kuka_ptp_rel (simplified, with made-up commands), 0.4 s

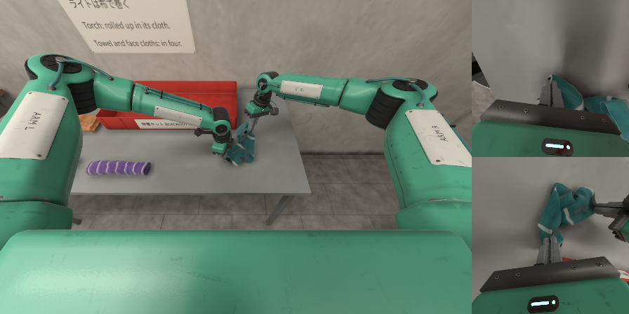R joints 88 23 -102 75 -73 72 -168, 662 -72 104, -14 24 -96, -55 79 28, 3. L joints 95 20 -120 100 89 -61 -26, 542 53 47, 2 -1 -100, 96 -27 2, 2. Torso joints 647. Base. Head 0 55. Camera 129 0 627, 57 0 -82, 0 -100 0

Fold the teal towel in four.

R: GRIP(3.6)
L: PTP_REL {A1 3.38, A2 7.05, A3 -0.77, A4 6.18, A5 0.12, A6 -1.21, A7 0.16}
L: GRIP(2.9)
